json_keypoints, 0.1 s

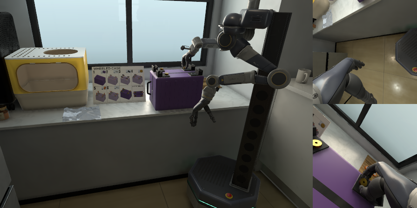R 480 -232 962, 2 0 -100, 77 -64 1, 19, tips 16 31 123, 24 65 125, 6 65 125, -10 43 56, -22 42 51. L 128 305 812, -44 26 -86, -90 -4 44, 96, tips 15 12 123, 21 -106 124, 4 -106 125, -13 -107 122, -28 -104 102. Base. Camera -150 1357 1392, 44 -80 -41, -87 -50 3
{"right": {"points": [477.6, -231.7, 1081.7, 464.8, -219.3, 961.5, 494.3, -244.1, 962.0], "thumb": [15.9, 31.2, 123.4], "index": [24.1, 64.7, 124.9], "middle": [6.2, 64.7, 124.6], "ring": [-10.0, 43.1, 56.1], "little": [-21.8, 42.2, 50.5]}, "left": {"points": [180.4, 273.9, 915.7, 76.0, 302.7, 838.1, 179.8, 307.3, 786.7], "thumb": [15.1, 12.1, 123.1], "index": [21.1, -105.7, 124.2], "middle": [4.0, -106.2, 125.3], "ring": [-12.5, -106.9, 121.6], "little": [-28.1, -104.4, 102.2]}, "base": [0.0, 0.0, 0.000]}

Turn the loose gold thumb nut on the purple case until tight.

{"right": {"points": [478.2, -230.9, 1083.1, 469.3, -223.9, 962.9, 489.9, -239.4, 963.3], "thumb": [15.9, 30.2, 123.4], "index": [24.1, 65.7, 124.9], "middle": [6.2, 65.7, 124.6], "ring": [-10.1, 43.3, 56.0], "little": [-21.4, 42.2, 50.4]}, "left": {"points": [180.4, 274.1, 915.6, 75.9, 302.9, 838.1, 179.7, 307.4, 786.6]}}
